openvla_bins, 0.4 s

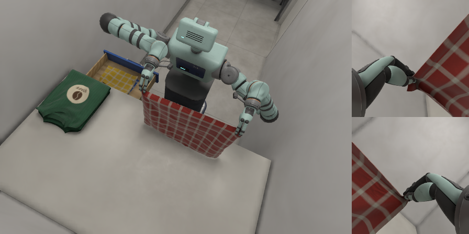R -143 -118 857, -32 88 36, -20 31 -93, 0, tips 12 38 105, 19 41 105, 4 37 104. L 258 65 809, -27 88 38, 29 -31 91, 0, tips 12 -36 104, 19 -40 105, 3 -39 105. Base. Camera 1898, 10 -44 -89

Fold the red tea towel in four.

121 150 148 138 133 128 1 128 128 128 128 128 128 128 128 128 121 150 148 136 132 126 2 128 128 128 128 128 128 128 128 128 128 128 128
